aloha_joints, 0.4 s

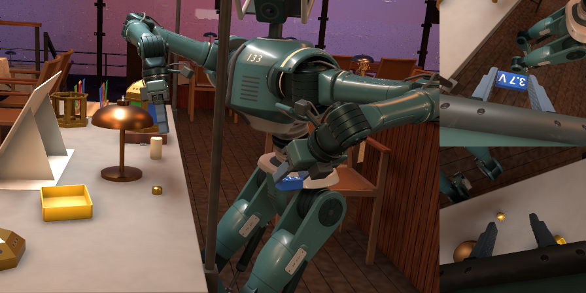R joints 109 16 -99 103 -65 69 -75, 365 52 182, -11 26 -96, 39 90 20, 56. L joints 82 114 -87 100 -40 96 -102, 232 455 172, 2 -75 -66, -100 -3 1, 51. Torso joints 346. Base. Camera 816 1340 485, -42 -88 -24, -91 41 6
[1.427, 1.991, -1.523, 1.752, -0.705, 1.672, -1.775, 0.46, 1.894, 0.285, -1.725, 1.801, -1.141, 1.197, -1.312, 0.51, 0.346, 0.000, 0.000, 0.000]

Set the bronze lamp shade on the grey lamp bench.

[1.428, 1.992, -1.520, 1.753, -0.704, 1.673, -1.772, 0.37, 1.972, 0.366, -1.672, 1.825, -1.034, 1.148, -1.082, 0.51, 0.345, 0.000, 0.000, 0.000]
